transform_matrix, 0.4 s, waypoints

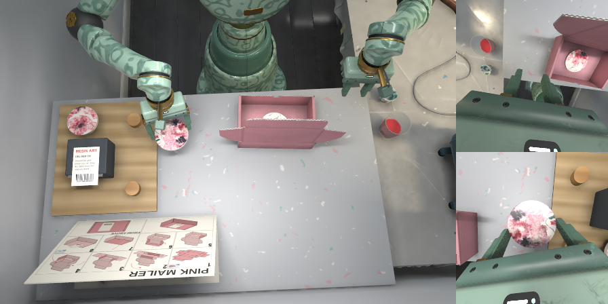R 480 -305 130, 32 -2 -95, 13 -99 7, 94. L 487 206 203, 13 -3 -99, -20 -98 0, 40. Base. Camera 820 -189 1086, -25 3 -97, 18 98 -1
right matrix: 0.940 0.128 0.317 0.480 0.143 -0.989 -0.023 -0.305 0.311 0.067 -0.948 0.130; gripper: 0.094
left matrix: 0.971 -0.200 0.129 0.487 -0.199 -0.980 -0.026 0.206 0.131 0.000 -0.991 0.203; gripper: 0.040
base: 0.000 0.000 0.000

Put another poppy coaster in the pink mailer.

right matrix: 0.950 0.015 0.312 0.435 0.037 -0.997 -0.064 -0.199 0.310 0.072 -0.948 0.129; gripper: 0.084
left matrix: 0.971 -0.200 0.130 0.487 -0.199 -0.980 -0.026 0.206 0.132 0.000 -0.991 0.203
